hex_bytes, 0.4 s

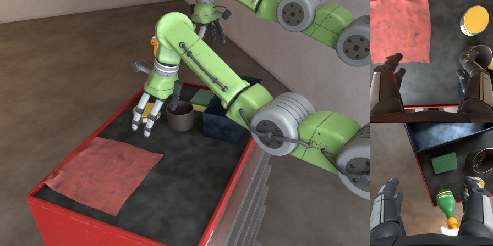R 49 465 1099, 0 100 0, -61 0 -79, 126, tips 18 -74 147, 18 74 147, -18 74 147, -18 -74 147. L -99 518 785, -26 96 14, 46 0 89, 119, tips 18 68 147, 18 -67 148, -18 -67 148, -18 67 148. Camera 1606, -2 57 82, 100 4 0

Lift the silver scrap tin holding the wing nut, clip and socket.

8344767828038029690008008008008008008008008008008008008007CCC898C17F39D9852041800800800800800800800800800800800800
